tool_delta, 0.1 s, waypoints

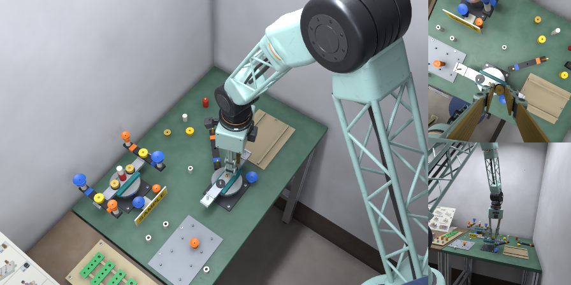R 43 1184 698, 0 100 0, 31 0 95, 32. Base. Camera 1312, -1 84 55, 100 1 0

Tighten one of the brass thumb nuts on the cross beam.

R501500501500500423500 B500500501
